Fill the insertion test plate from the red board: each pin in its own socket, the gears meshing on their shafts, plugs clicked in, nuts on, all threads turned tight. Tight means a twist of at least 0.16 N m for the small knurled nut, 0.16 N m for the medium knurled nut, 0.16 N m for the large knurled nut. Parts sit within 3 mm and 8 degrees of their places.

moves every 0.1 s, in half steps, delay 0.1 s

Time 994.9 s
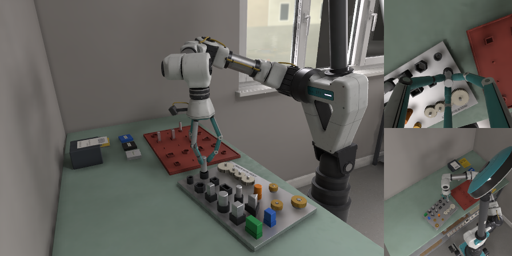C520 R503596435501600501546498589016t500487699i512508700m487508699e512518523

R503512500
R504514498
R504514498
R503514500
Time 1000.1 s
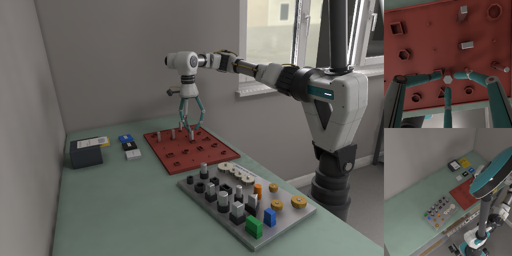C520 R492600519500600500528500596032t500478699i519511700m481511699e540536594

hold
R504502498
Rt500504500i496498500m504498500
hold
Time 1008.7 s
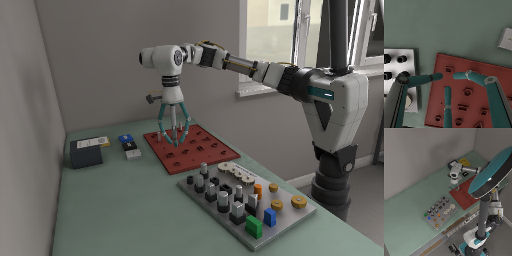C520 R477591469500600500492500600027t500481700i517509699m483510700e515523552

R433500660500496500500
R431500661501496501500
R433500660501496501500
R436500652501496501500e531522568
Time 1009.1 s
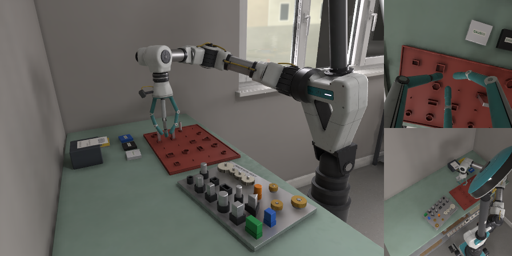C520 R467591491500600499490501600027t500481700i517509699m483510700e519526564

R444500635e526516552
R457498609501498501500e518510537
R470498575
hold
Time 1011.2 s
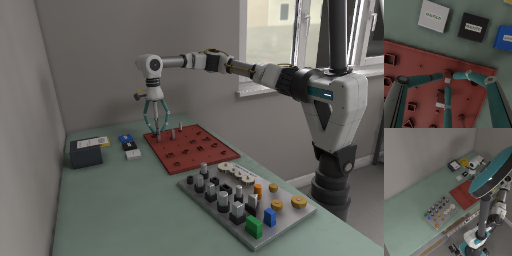C520 R456601518500600500487500599027t500481700i517509699m483510700e525533576

hold
Rt500503500i498499500m502499500
Rt500505500i496498500m504497500
Rt500505500m504497500
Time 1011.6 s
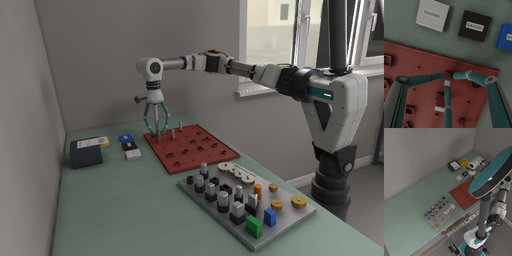C520 R456603518500600500487500599026t500481700i517509699m483510700e525534576

Rt500505500i496498500m504498500
Rt500505500i496498500m505498500
Rt500505500i496498500m504498500
Rt500506500i500501500m501500500
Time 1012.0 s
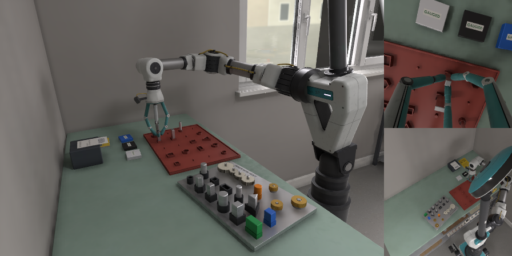C520 R456603518500600500487500599013t500488700i512507699m488507700e525534576

Rt500504498i495498498m505497498
Rt500505497i491495496m509494496
Rm510494496
Rt500504499i491496498m510496497
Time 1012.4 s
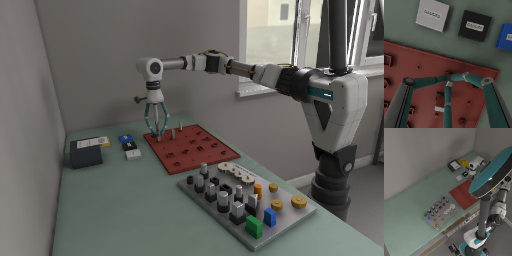C520 R456603518500600500487500599009t500492699i511506699m489506699e525534576

R503496497
Rm510497497
Ri491497497
hold
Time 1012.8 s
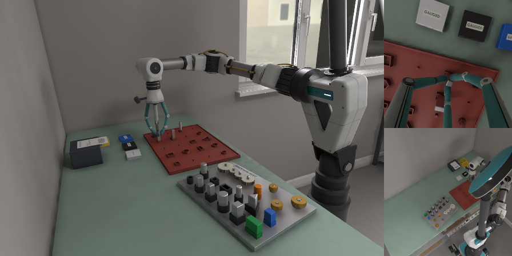C520 R456603518500600500487500599008t500492699i511505699m490505699e525534576

R503492500
R504472498
R505446494
R514412478500498500500
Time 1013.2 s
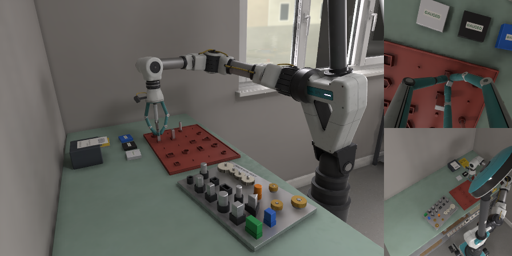C520 R456602518500600500487500599008t500492699i510505699m490505699e525534576

R527390455500496500500e497456476
R548398419500494500500i490498497m510498497e492454466
R567422389500494500500e488456457
R582454366500492500500
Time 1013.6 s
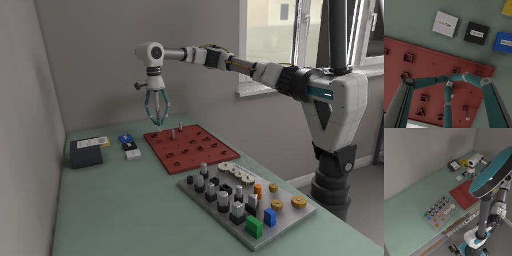C520 R460587511500600499485501599008t500493699i510506699m490506700e524528573

R588478356500492500500
R592490352500490500500
R593494350500492500500
R592496349500492500500e473476419
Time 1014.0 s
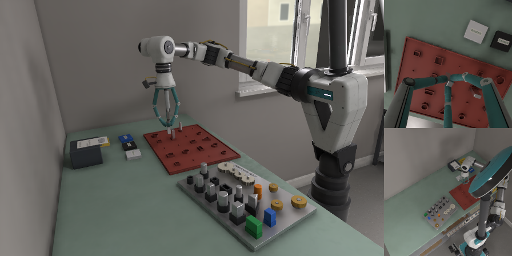C520 R474583486499600500480500598008t500493699i510506699m490506700e520522562

R592498349499492499500t500502500m511498497
R593498347499490499500
R595498349499490499500
R593498347500490500500m511497496e479482385
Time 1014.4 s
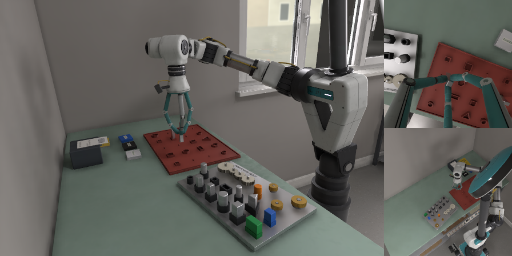C520 R486583465500600500476500597008t500493699i510506699m490506700e517519551

R592498349500492500500e485482379
R592498349500492500500e490484373
R592502352497492500500e497486374
R584522366497492500500
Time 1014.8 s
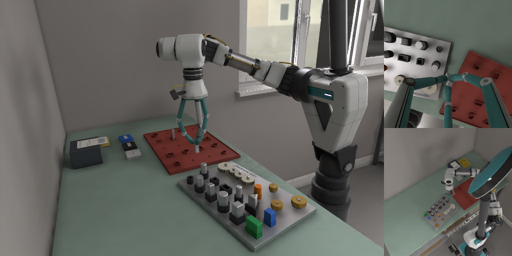C520 R500583442500600501472499596008t500492699i510506699m490506700e514515532

R573544385497492500500
R551562419t500502499
R530564454
R514546481
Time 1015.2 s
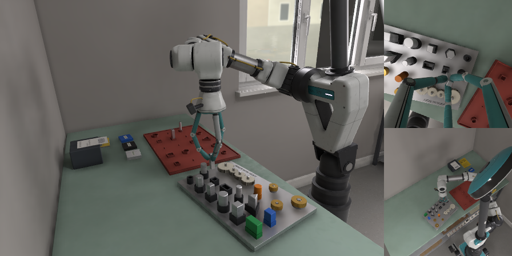C520 R510590424500600500468500595008t500492699i510506699m490506700e513516515

hold
hold
hold
hold
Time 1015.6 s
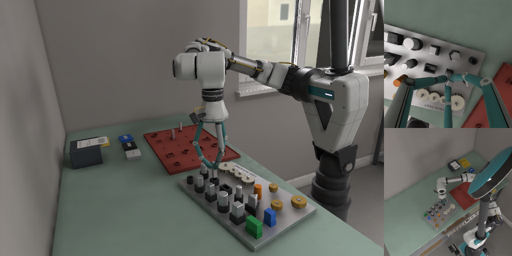C520 R511595423500600499468501595008t500492699i510506699m490506700e512519513

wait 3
R501500499
hold
hold
R503500497501498501500
R504500498501496501500
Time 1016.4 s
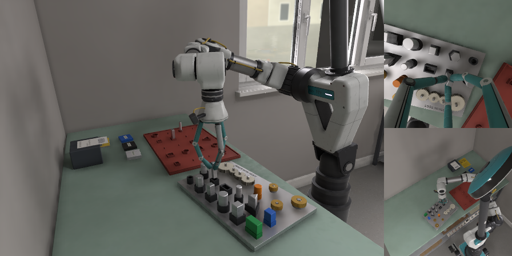C520 R511595423500600499468501595008t500492699i510506699m490506700e512519513

R504500498503494500500
R504502498503492500500
R503502497503492500500
R503502497503492500500
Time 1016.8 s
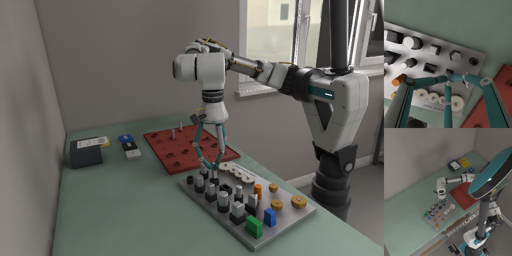C520 R511595423500600500465499594008t500492699i510506699m490506700e512519512

R504502498503492500500
R504502498
R504506498500494500500
R503508497
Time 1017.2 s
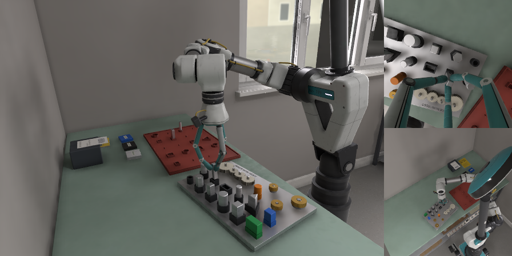C520 R511596423500600502461498592008t500492699i510506699m490506700e512520511

R501510499
R501512499
R503512500
R503498500
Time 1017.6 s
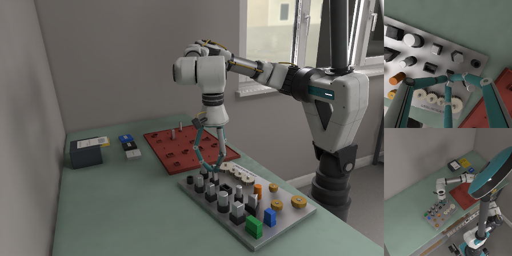C520 R511597423500600501460499592008t500493699i510506699m490506699e512520511

Rt500504498i492496497m508495497
hold
hold
Rt500503499m509496497
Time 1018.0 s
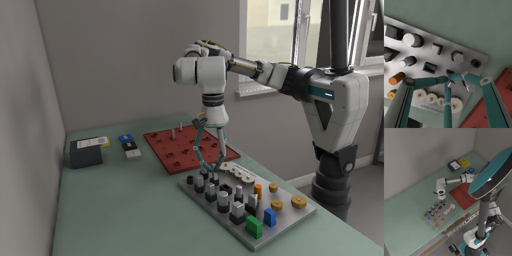C520 R511597423500600501460499592007t500494698i511504699m490505699e512520511

Rm509497497
hold
R501494499
R501490499
Ri491498497m510497497
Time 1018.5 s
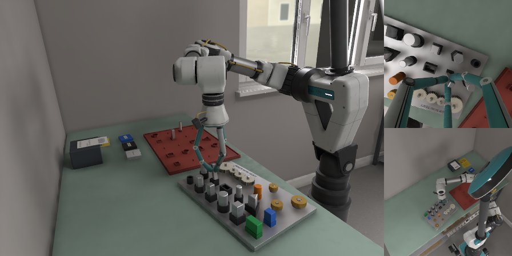C520 R511597423500600501460499592007t500494698i511504699m490505699e512520511

R504492498
hold
hold
hold
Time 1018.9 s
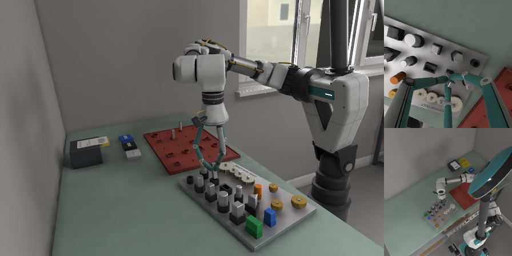C520 R511596423500600501460499592006t500494698i511504699m490505699e512520511

R504500498506496505500
R505500497512492508500
R508502497519488514500t500502500
R510502495525484517500
R511504497524484516500
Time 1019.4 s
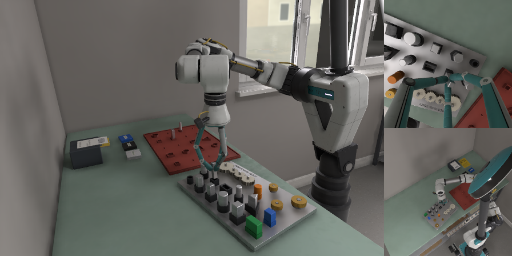C520 R511596423496600506457493590007t500494698i511504699m490505699e513519508

R508502497521486513500
R507500498513492509500
Rm510498497
hold
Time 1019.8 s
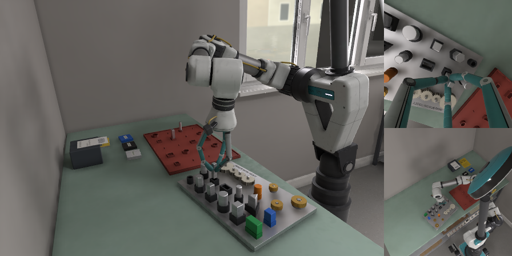C520 R512597423488598517451480585007t500494699i511504699m490505699e516516500

hold
Rm510497497
hold
Ri491499497
R501500499499500499500
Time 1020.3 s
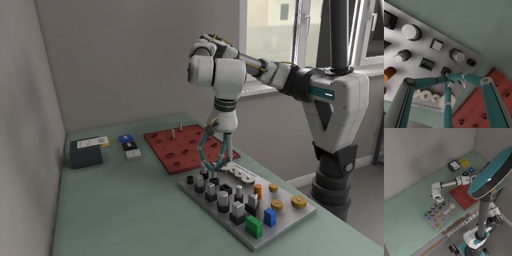C520 R512597423487598518451478585007t500494699i511504699m490506699e516515499

R501502499499502499500
R501504499497502497500
R501504499497504497500
R503504500
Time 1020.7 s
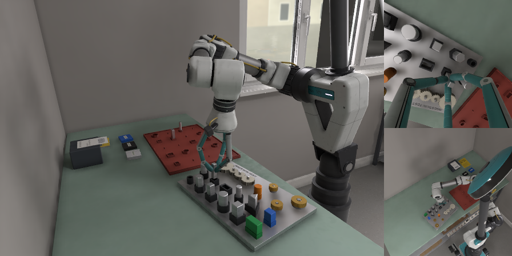C520 R512598423488598517452479585007t500494699i511505699m490506699e516516499

R503506500497504497500
R503508500
R503510500
R503512500
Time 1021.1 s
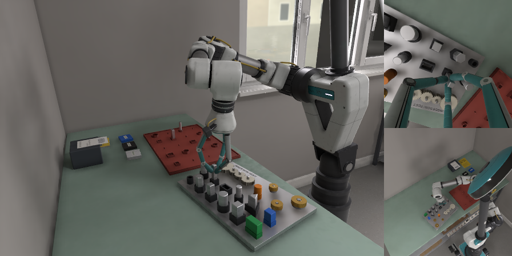C520 R512599423490598516453481586007t500494699i511505699m490506699e515517500

R503498500
hold
Rt500501499
hold
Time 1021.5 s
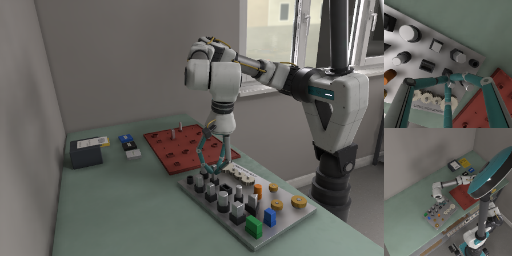C520 R512599423490598516453482586007t500494699i511505699m490506699e515517501

hold
hold
hold
R503498497501498501500t500501500
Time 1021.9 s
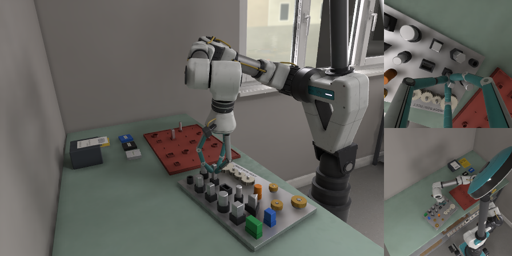C520 R512599423490598516453482586007t500494698i511505699m490505699e515517501

hold
hold
R501496499503498500500
hold
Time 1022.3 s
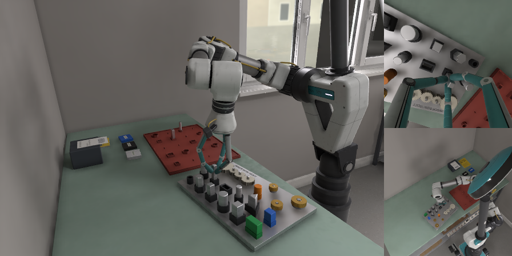C520 R512599423490598516452481586007t500494698i511505699m490505699e515517500

R501498499503498500500
R501498499501498499500
R503498500501498499500
R503498500501498499500
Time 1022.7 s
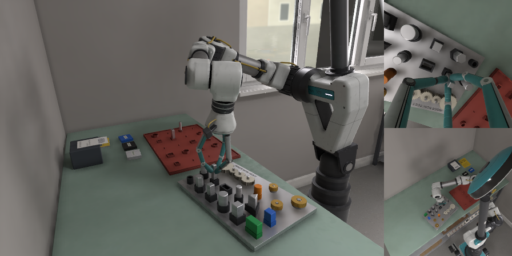C520 R512599423490598517451480585007t500494698i511505699m490505699e515517499

R504498498503496500500
R503498497
hold
R501500499503498500500
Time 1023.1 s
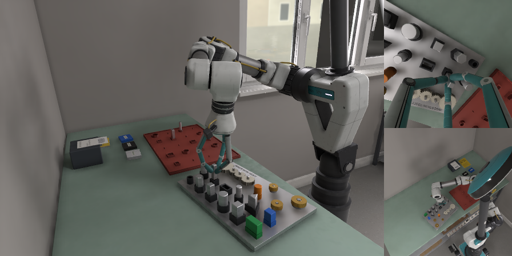C520 R512599423490598518450479584007t500494698i511505699m490505699e515517499

Ri491499498
R503502500
R504504498
R503506500
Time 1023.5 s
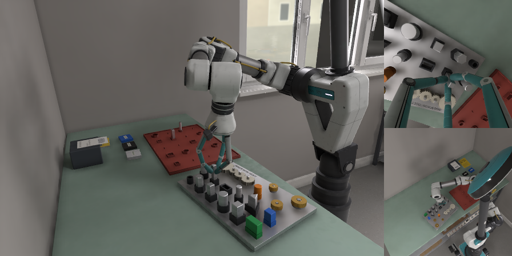C520 R512599423490598519449479583007t500494698i511505699m490505699e515518498

R503508500
R503510500
R503510500m510498496
R503508500t500499500i493500498m507498497
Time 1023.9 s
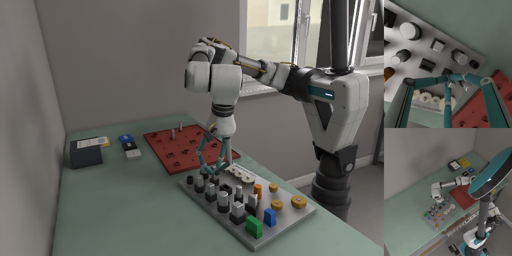C520 R512600423490598519449479583007t500494698i511505699m491505699e515518498

R504510498
R501512499m507498498
R501512499t500502499i494498498m505497498
R503512500
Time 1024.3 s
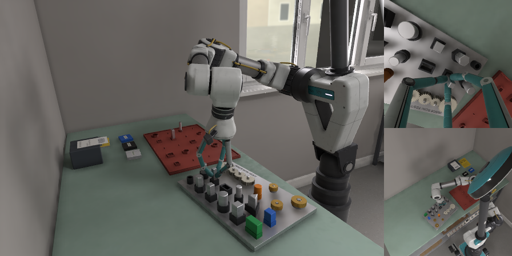C520 R512602423490598519449479583007t500493698i511505699m490505699e515519498

R504510498
R504508498m506498498
hold
R503502500t500502500i493499498m506498498
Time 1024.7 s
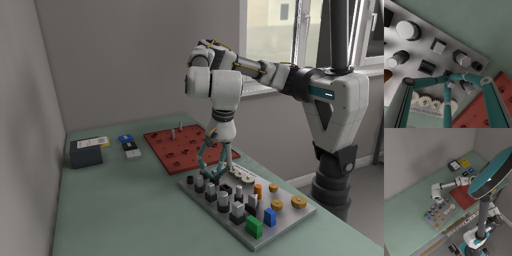C520 R512604423490598519449479583007t500494698i511504699m490504699e514520498

Ri492498498m507497498
Rt500503500i491498498m508497498
Rt500503499i491498497
R501498499m508497497
hold
hold
Rm509497497
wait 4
Ri492499498m508498498
Rt500501500i496499499m504499499
Rt500499500i501500500m499500500
Rm499500500
Rt500498500i501501500m499501500
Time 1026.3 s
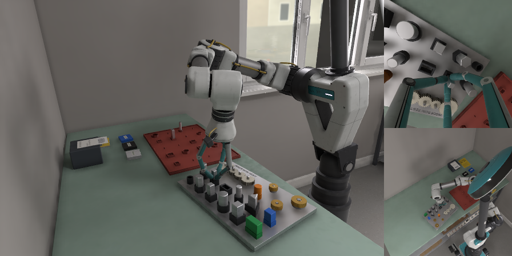C520 R512604423490598519449479583009t500493698i512505699m489505699e514520498

Rt500498500i502502500m498501500
Rt500496500i503502500m497502500
Rt500493500i503503500m497503500
Rt500493501i501502500
hold
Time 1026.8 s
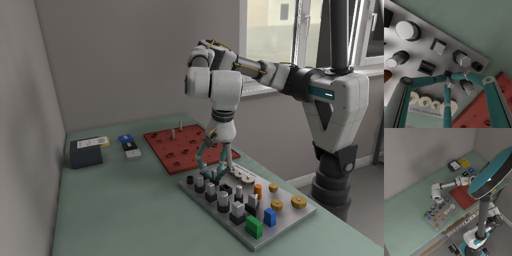C520 R512604423490598519449479583017t500488698i515507699m486507699e514520498

hold
R503482500t500499500
R503460503t500498500i500501500m499501500
R492438527499500499500t500496500i502502500m497502500
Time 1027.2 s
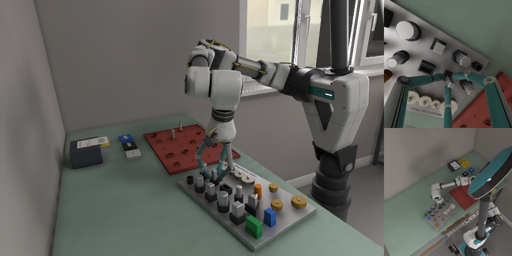C520 R512603423490598519449479583021t500483699i515508699m485508699e514520498

R478426561496502499500
R460436601494504498500
R448456630493504496500
R441478651493506496500e488504666
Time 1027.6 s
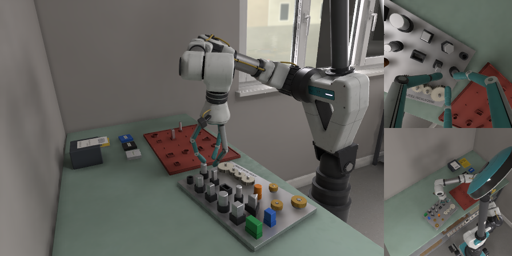C520 R508593433491598517450481584028t500480699i517510699m482510700e514516507

R437492658493506496500e494516675
R437496661493506496500e506522671
R437498661493506496500e515530666
R438498662493504496500e528530664
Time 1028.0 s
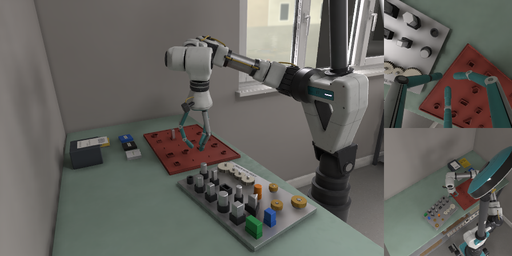C520 R497591460494599511452487587028t500480699i517510699m482510700e514518540

R438498662493504496500e536536661
R437498661491506495500e545536650
R437498661493506496500
R437498661493506496500
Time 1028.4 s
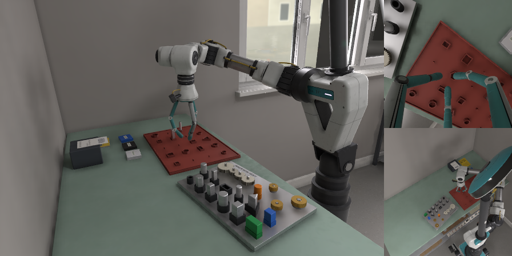C520 R488591482496600507454492588028t500480699i517510699m482510700e518522558

R437498661493506496500
R440498658493506496500
R442498652493504496500e553540588
R451498630494504497500e545530567
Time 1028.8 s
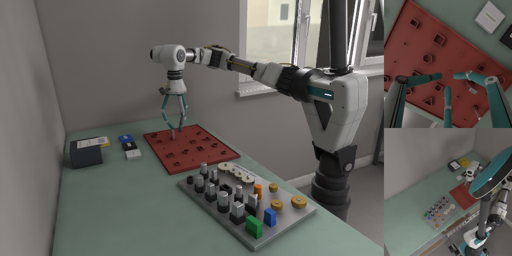C520 R478591507499600502457497590028t500480699i517510699m482510700e527528577

R462496603e534520546
R475496567499502499500e520512526
hold
R496498513
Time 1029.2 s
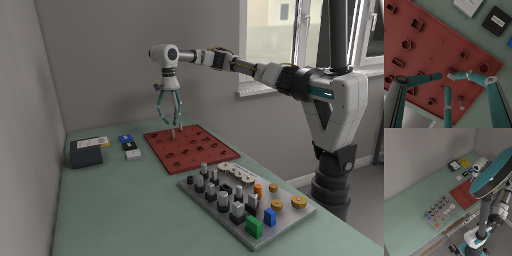C520 R472591522500600500458500591028t500480699i517510699m482510700e533532586

hold
hold
hold
R501514499500504500500
R501530499500508500500
